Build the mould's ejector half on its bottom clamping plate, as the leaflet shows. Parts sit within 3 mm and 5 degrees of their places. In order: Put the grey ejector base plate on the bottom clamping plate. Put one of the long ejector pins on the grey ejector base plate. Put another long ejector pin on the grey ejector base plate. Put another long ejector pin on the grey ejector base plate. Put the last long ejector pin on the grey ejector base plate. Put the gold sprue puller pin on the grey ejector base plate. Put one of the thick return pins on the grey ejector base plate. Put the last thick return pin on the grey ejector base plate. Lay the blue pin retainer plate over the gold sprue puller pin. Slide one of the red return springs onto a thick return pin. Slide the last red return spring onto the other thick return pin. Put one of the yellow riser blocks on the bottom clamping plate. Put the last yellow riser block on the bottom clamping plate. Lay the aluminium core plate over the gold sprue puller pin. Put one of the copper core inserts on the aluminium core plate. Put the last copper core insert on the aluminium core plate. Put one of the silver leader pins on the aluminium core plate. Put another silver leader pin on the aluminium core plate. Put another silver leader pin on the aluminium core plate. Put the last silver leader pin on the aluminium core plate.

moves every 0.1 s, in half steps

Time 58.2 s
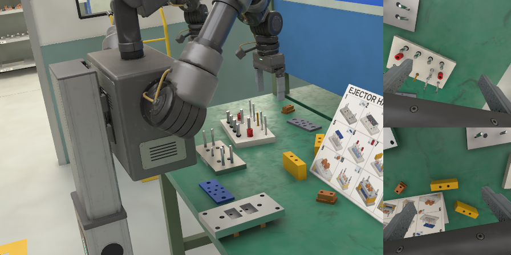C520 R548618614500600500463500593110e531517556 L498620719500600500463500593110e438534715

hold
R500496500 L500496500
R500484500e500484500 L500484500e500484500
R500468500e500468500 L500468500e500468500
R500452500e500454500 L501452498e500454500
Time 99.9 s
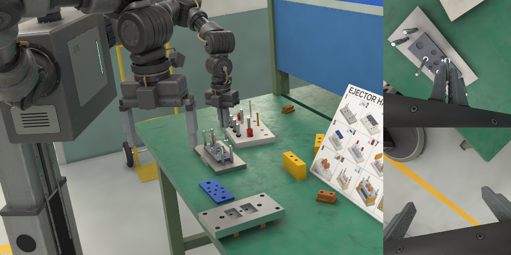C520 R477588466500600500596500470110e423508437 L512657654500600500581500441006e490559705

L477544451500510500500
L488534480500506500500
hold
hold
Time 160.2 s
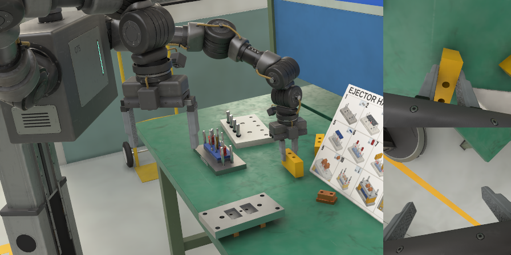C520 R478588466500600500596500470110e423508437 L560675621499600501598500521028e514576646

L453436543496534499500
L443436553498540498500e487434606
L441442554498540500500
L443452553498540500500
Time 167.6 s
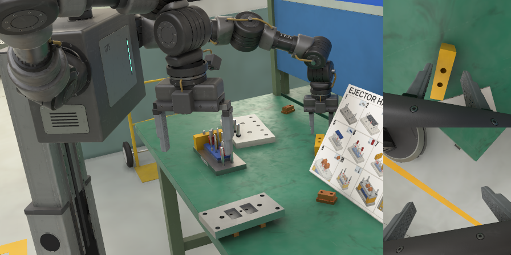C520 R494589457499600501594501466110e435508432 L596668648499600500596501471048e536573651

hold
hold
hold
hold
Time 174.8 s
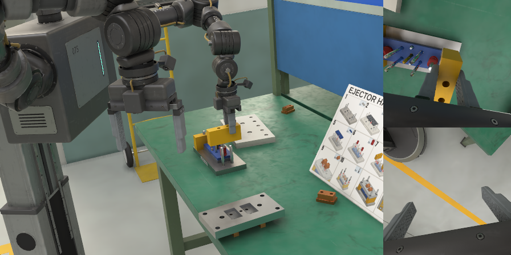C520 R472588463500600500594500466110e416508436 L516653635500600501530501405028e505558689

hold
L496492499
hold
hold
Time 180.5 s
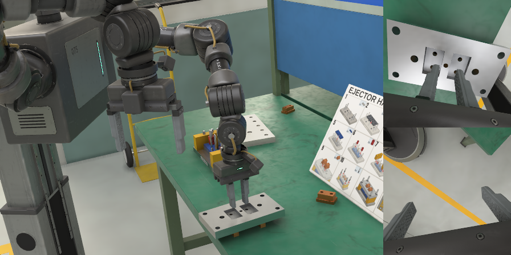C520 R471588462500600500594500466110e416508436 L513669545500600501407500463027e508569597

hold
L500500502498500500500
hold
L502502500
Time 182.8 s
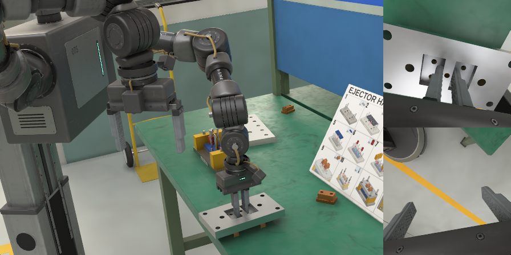C520 R471588462500600500594500466110e416508436 L515677546500600500407500462015e507574597

hold
L501472504
L502444510500498500500
L500420525500492500500
L494412545500484500500
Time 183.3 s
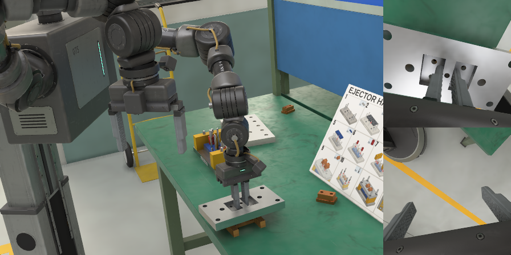C520 R472588462500600500594500466110e416508436 L515670548500600500408500460015e510569600

L490428570500474500500
Re500500500 L491450586498466500500e531468589
L490474597500460500500e529484596
L491478601500458500500e523484599
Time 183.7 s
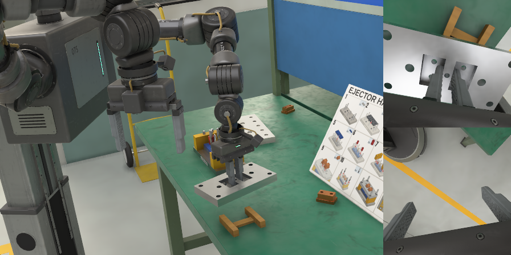C520 R472588463500600500594500466110e416508436 L513660563500600500419500442015e516562617

L489480603500460500500e519484600
L489476601500462500500
L487478602500462500500
L487478602500460500500
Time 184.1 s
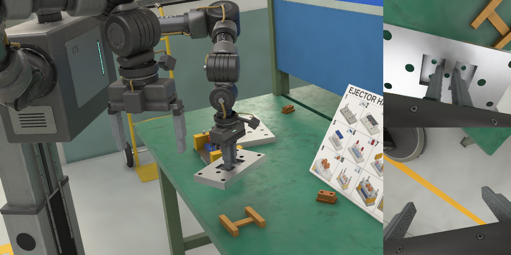C520 R472588463500600500594500466110e416508436 L511657583500600500438500422015e519561637

L491478601500460500500
L489478601500460502500
L489478601500460502500
L487478602502460500500
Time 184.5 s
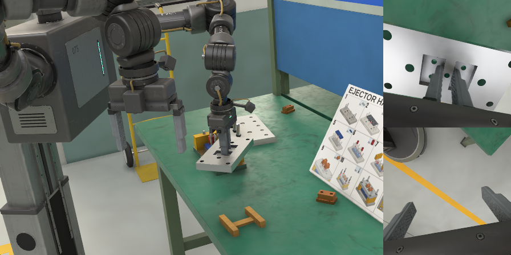C520 R472588463500600500594500466110e416508436 L510654603500600500462500408015e517559657

L488480599502462500500e474486599
L488482599500462500500e466482600
L489482601500460500500e459482606
L489484603500460500500e452484602
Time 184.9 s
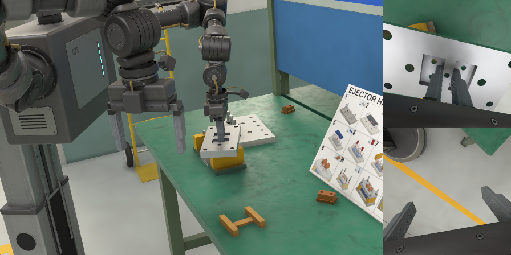C520 R472588463500600500594500466110e416508436 L508652623500600500488500401015e511557678

L489484601500462500500e445490599
L487486602500462500500
L487486604500462500500
L489488601502464500500
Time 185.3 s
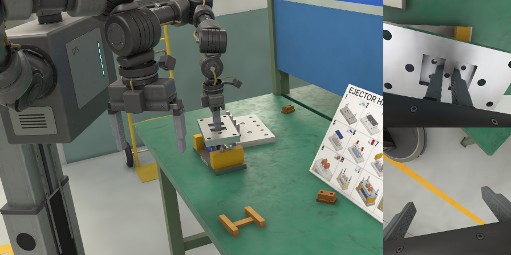C520 R472588463500600500594500466110e416508436 L506651643500600499514499401015e499557698

L491496582502468501500
L493500551500476500500
L497500521500486500500
hold
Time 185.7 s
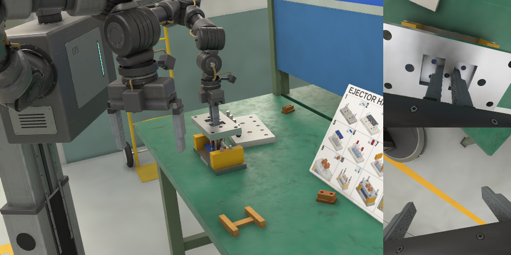C520 R472587463500600500594500466110e416508436 L505652655500600499531499405015e489558708

hold
hold
hold
hold
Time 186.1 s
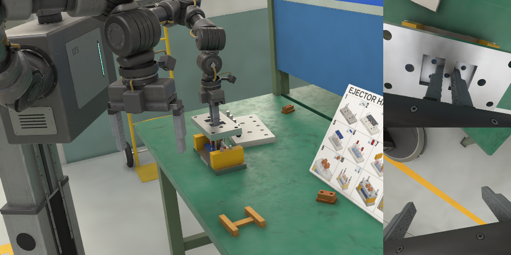C520 R472588463500600500594500466110e416508436 L505652655500600500532500405015e490558708

hold
hold
L497492497
hold
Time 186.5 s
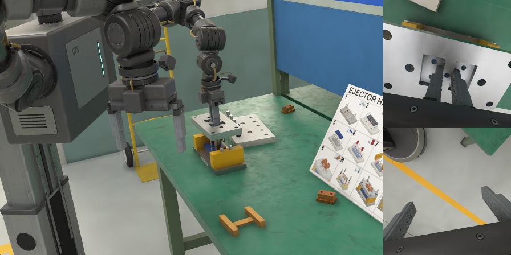C520 R472588463500600500594500466110e416508436 L505652655500600500532500405015e490558708

hold
hold
L498500500
L500508500
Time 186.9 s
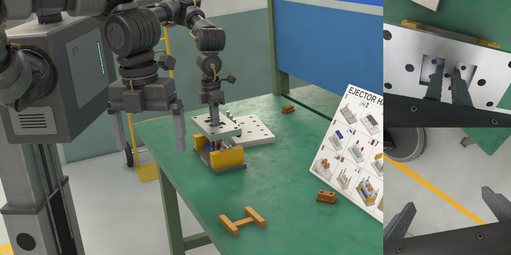C520 R472588463500600500594500466110e416508436 L505653655500600500531500405015e490558708

L498514500
L498516499
L498526499
L500536498e507516494
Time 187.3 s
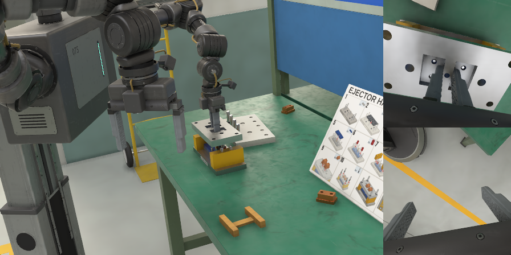C520 R472588463500600500594500466110e416508436 L505658655500600500531500405015e491561707

L498536500e507512494
L500526500
L498510500
hold
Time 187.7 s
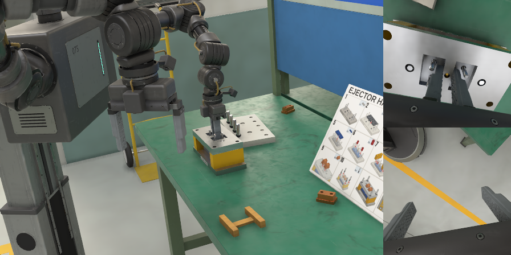C520 R472588463500600500594500466110e416508436 L505664655500600500531500405015e492564706

hold
L498498499500500500510
L498498499500500500504
hold
hold
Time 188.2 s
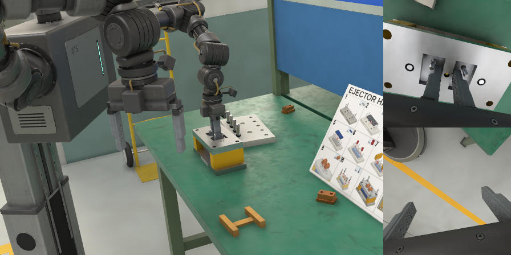C520 R472588463500600500594500466110e416508436 L504664655500600500531500405019e492564705

L498496500
L500478502
L500452500
L501422498
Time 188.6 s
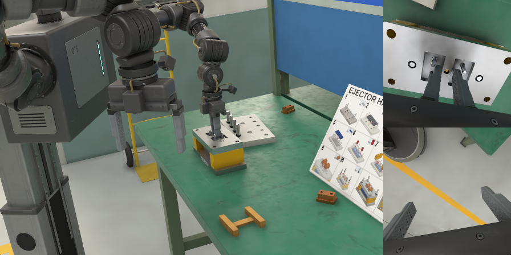C520 R472588463500600500594500466110e416508436 L505660655500600500531500405019e491562706

L504412491500504500514
L522438472500516500500
L538486452502528501525
L549530439502532501500
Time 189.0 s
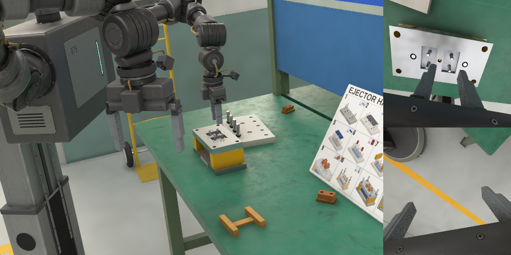C520 R471587463500600500594500466110e416508436 L508648650500600500522500403043e494556703

L551552437500532500504e559522427
L542552449500526500500e546522440
L529540466500522498500e531520458
L512522483500514498500e513512478
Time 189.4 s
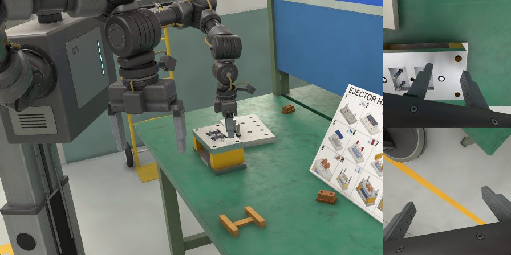C520 R472588462500600500594500466110e416508436 L517658640500600501504501400047e503560691

hold
L500500500
hold
hold
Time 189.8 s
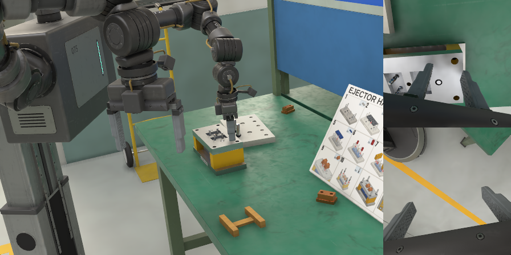C520 R472588463500600500594500466110e416508436 L517659639500600500501500400047e504561690

hold
B501500499
B508500492
B522500479
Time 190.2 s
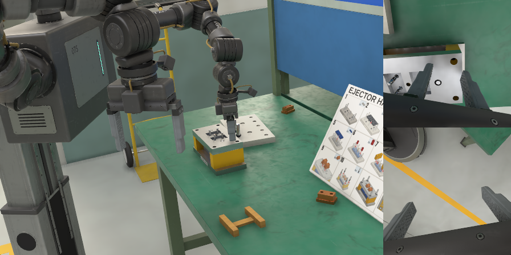C520 R471587462500600500594500465110e416508436 L518658638501600500501500400047e505561690

R503502497 L503502497 B537499463
L511504493501500502500 B549498450
L510504491 B558497442
R504504492 B561497441
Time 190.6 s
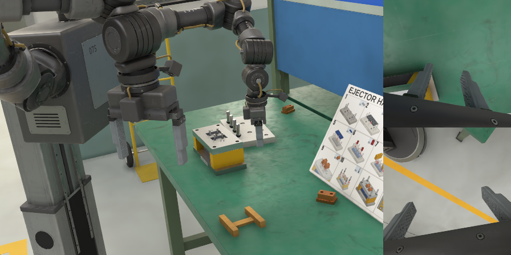C520 R474587448500600500589500454110e415508429 L543659616500600500488500401047e536561669

B558497444
B551498451
B540498462
R494496505 B526499475
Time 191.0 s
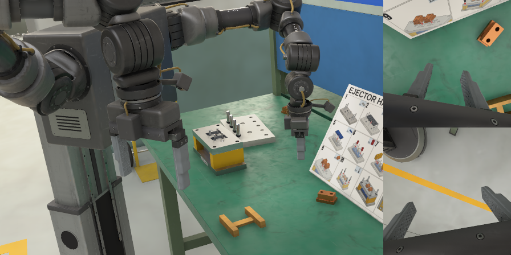C520 R475588431500600500581500441110e414508421 L567659587500600500474500404047e568561641

R497498504
R497496506 L495496507
hold
hold
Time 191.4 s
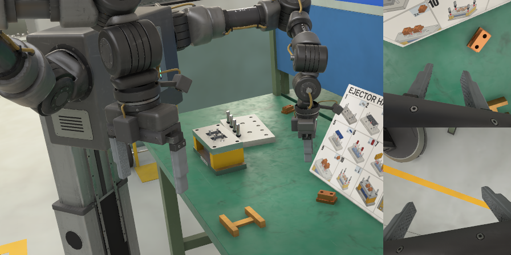C520 R474587429500600500580500440110e414508420 L569658585500600500472500404047e572561638

L502502499
hold
hold
hold
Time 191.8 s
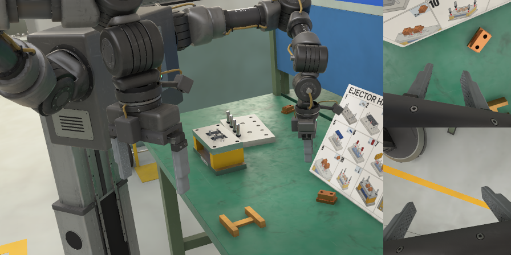C520 R475588429500600500580500440110e414508420 L569659584500600500472500404047e572561638

hold
hold
hold
L511518475500510500500
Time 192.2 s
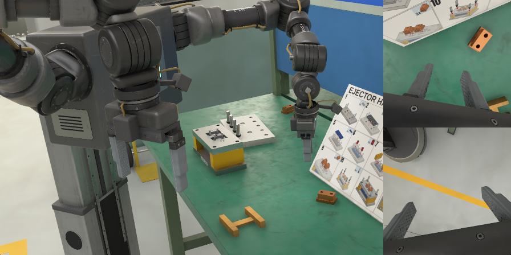C520 R474587429500600500580500440110e414508420 L569659585500600500472500404047e571561638

L520536451500522500500
L530554425500532500500
L534560415500536500500
L531554422500534500500
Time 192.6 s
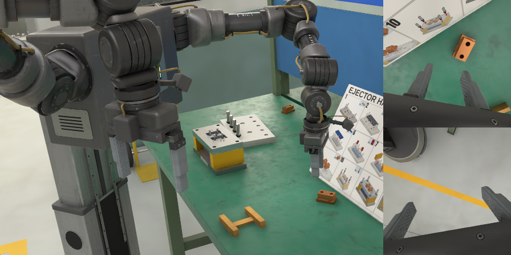C520 R474588429500600500580500440110e414508420 L574668573500600500455500411047e574566624

L524540445499526498500
L512522470499514498500
hold
hold
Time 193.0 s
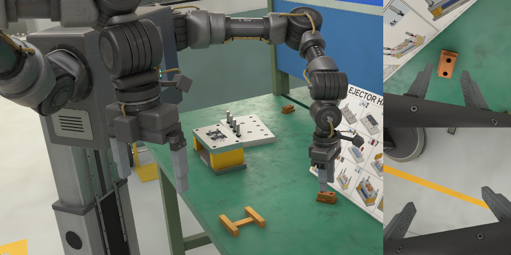C520 R475588429500600500580500440110e414508420 L577673565500600500444500417047e574570615

hold
hold
hold
hold
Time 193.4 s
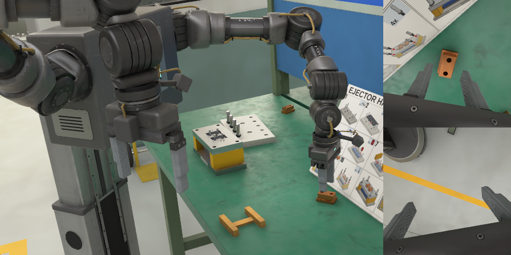C520 R475588429500600500580500440110e414508420 L577673565500600500445500417047e574570616

L503500501
hold
hold
hold
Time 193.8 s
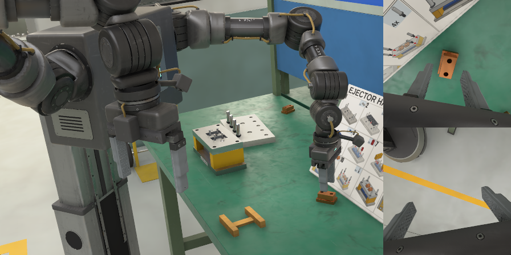C520 R475588429500600500580500440110e414508420 L578673565500600500445500417047e574570616

L497518499
L496536500
L494546501
L498540501
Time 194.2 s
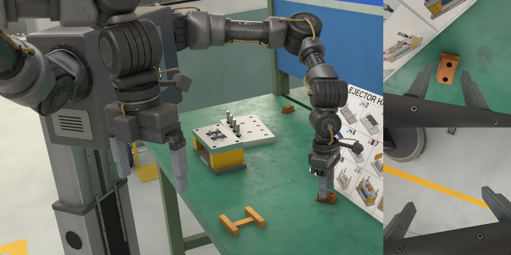C520 R475588429500600500580500440110e414508420 L577680565500600500445500417047e574574615

L500526500
hold
hold
L498500501500500500469
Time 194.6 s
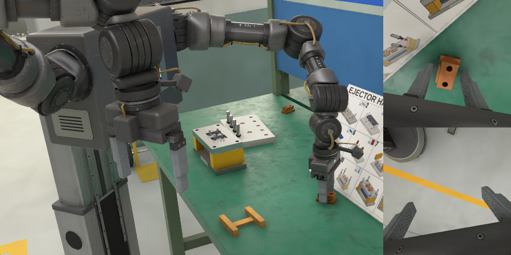C520 R475588429500600500580500440110e414508420 L577682565500600500445500417047e574576614

L500500500
L500500500
hold
hold
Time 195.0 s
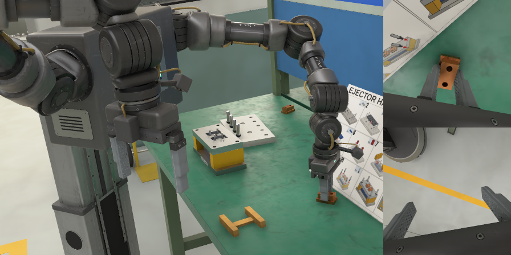C520 R475588429500600500580500440110e414508420 L577682565500600500445500417024e574576614

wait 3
L488480486500492500500
L474462471500482500500e503478482
L458448451500474500500e504472463
L443444438500470500500
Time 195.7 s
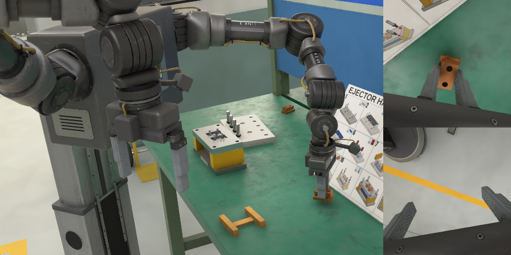C520 R475588429500600500580500440110e414508420 L573677560500600500453500412024e574573611

L433446428500466500500
L433446423500462500500
L434450425501460502500
L435450427501460502500
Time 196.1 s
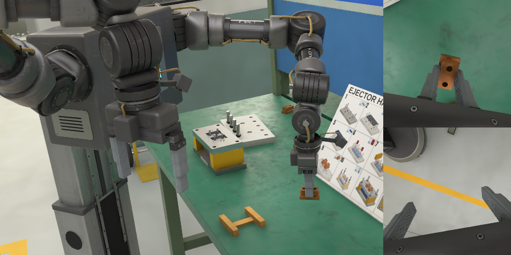C520 R475588429500600500580500440110e414508420 L560666546500600500476500403024e573570598

L433450428500462500500e486466420
L432450426500462500500e480454410
L435450427500462500500e476444407
L438454432500464500500e473448417
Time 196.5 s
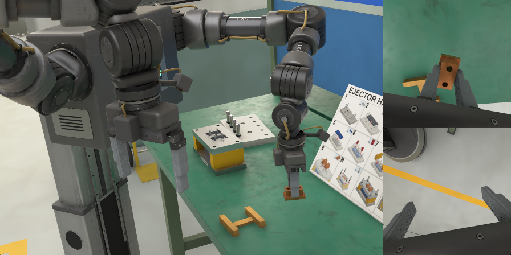C520 R475588429500600500580500440110e414508420 L547657532500600500502500400024e570563581

L449460444500470500500e476460435
Re500498500 L463470459498478501500e481478455
L482486480498486501500
hold
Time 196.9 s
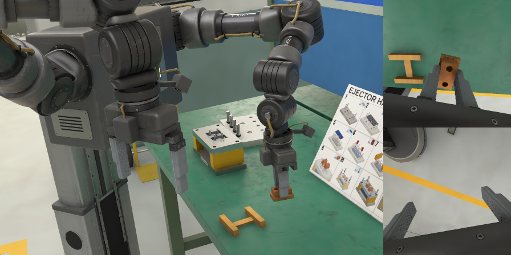C520 R474588429500600500580500440110e414508420 L539651523500600500518500402024e566557572

L501498502
hold
hold
B500500497
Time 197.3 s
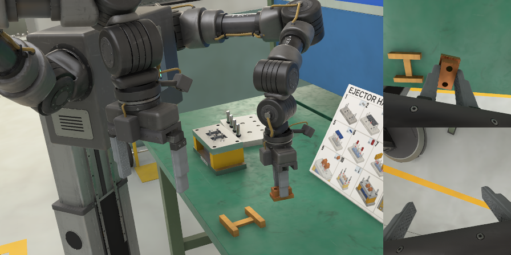C520 R475588429500600500580500440110e414508420 L539651523500600500519500402024e566557572

B500500489
B500500477
R497500499 L497498499 B500500464
B500500452
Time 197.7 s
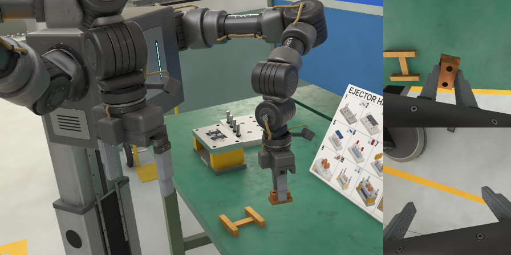C520 R467588427500600500577500436110e406508421 L537651518500600500513500401024e566557564

R493500497 L495496496 B500500441
L498496497502502499500 B500500433
B500500427
L500498500 B499500423
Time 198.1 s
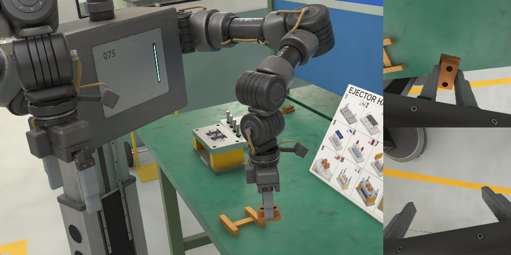C520 R441588423500600500563500423110e379508429 L526651498500600500494500400024e563557539

L499498501 B499500420
B499500418
R497500503 B500500419
B499500423
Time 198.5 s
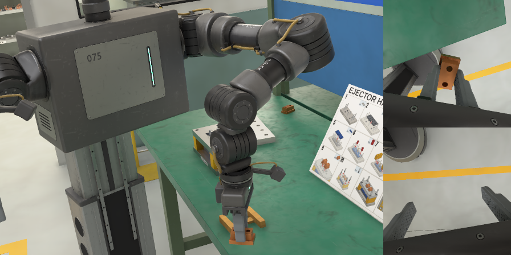C520 R407588425500600500544500410110e349508445 L508651479500600500471500404024e554557509

B499500429
R502498501 B499500435
B500500443
B499500455
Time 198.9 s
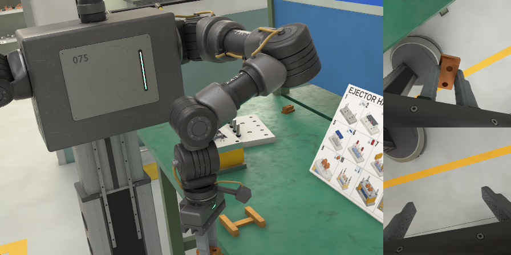C520 R381588433501600500526500403110e328508463 L490651466501600500453500412024e541557487

B499500467
R504498499 B499500479
R506498500 L504498501499498502500
L506498502 B495500499
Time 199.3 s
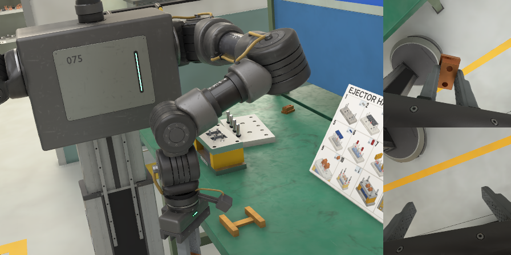C520 R372588436501600500519500402110e321508471 L483651462500600500447500415024e535557480

B488500501
B478500499
B468500497
B459500495
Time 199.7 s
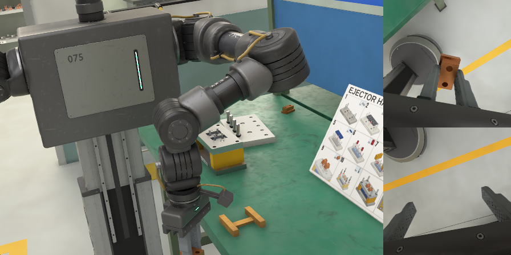C520 R372588442500600500520500402110e320508477 L483652470499600501448500414024e534557489

B452500495
B445500496
B439501496
B434501496
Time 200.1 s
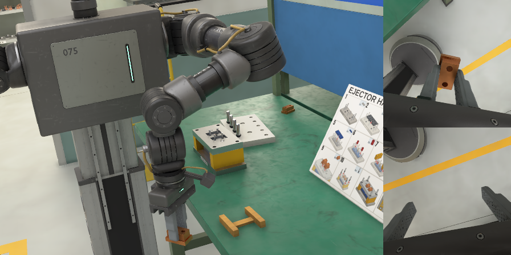C520 R364588464500600500519500402110e313508498 L475651491500600500448500415024e527557509

B430501497
B428501499
B426501499
B426501500
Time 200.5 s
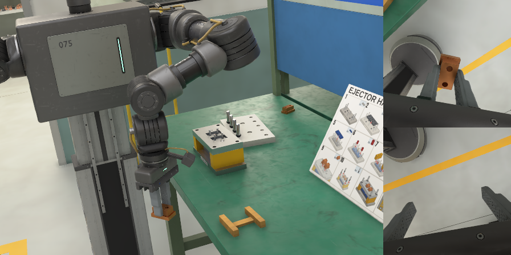C520 R354588493500600500519500402110e303508527 L465651519500600500448500415024e517557537

R502500501 B428500501
B432500501
B435500500
B439501499
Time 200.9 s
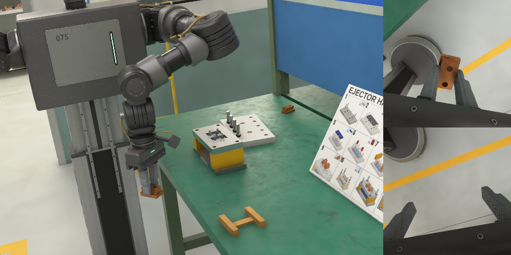C520 R345588520500600500519500402110e294508554 L456651546500600500448500415024e508557564

B445501500
B453500501
B460500503
B468500501
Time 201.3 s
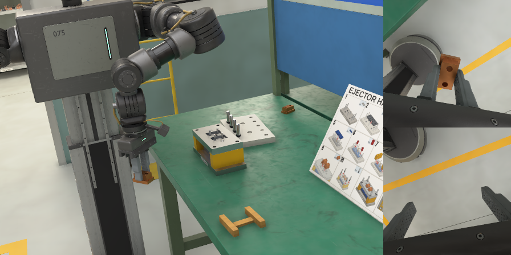C520 R338587540501600500519500402110e287508573 L449651566500600500448500415024e502557584

B477500500
B487500500
L499500497 B495500502
B499500508
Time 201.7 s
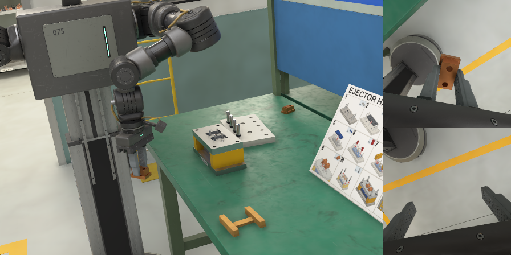C520 R336587546500600500519500402110e285508580 L447651572500600500448500415024e500557590

B501500519
L504500499 B501500531
R506498502 B500500542
B499500551
